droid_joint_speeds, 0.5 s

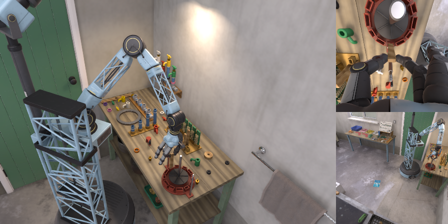R joints 31 42 -51 120 47 43 103, 224 -521 164, -3 2 -100, -81 58 4, 16, tips 0 -22 174, 30 99 175, 0 17 177, -30 95 177. Torso joints 527. Base. Camera -801 -874 1291, 75 29 -59, 39 -92 5

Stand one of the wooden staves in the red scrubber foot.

[0.00, 0.01, 0.01, 0.00, 0.01, 0.00, 0.00, 0.85, 0.000, -0.044, 0.016, 0.000, 0.000, 0.000, 0.000, 0.064, 0.027, 0.000, 0.000, 0.000, 0.000, 0.000, 0.000, 0.000]
